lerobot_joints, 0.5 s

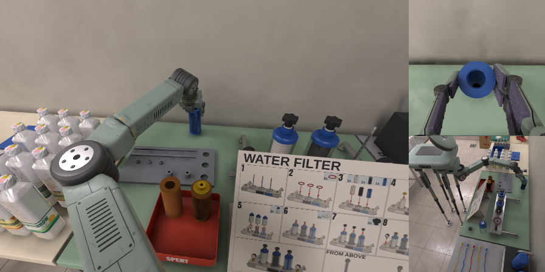R joints -45 96 82 78 105 63 -30, 976 32 127, 64 -9 -76, -13 -99 0, 54. Torso joints 601. Base. Camera 243 -1 544, 79 -1 -61, -1 -100 0
{"j1.pos": -44.6, "j2.pos": 95.6, "j3.pos": 82.3, "j4.pos": 78.4, "j5.pos": 105.1, "j6.pos": 62.7, "j7.pos": -30.1, "grip.pos": 45, "t1.pos": 600.8, "forward.pos": 0.0, "left.pos": 0.0, "turn_left.pos": 0.0}

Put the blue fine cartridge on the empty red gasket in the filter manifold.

{"j1.pos": -44.5, "j2.pos": 103.7, "j3.pos": 76.4, "j4.pos": 79.9, "j5.pos": 98.9, "j6.pos": 70.5, "j7.pos": -31.7, "grip.pos": 41, "t1.pos": 600.8, "forward.pos": 0.0, "left.pos": -0.1, "turn_left.pos": 0.0}
